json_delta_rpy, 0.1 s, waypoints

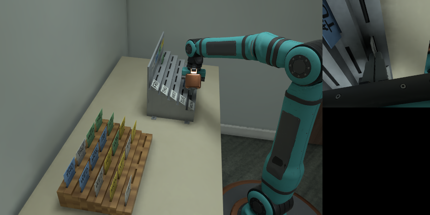R 404 -429 94, 0 13 -99, -100 6 1, 0. Base. Camera 473 739 812, 5 -82 -58, -99 -9 4

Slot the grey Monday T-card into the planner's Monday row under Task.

{"arm": {"position": {"x": 0.1, "y": 0.4, "z": 0.5}, "rotation": {"roll": 0.0, "pitch": -0.1, "yaw": 0.3}, "grip": 0.09}, "base": {"forward": 0.0, "left": 0.2, "turn_left": 0.0}}
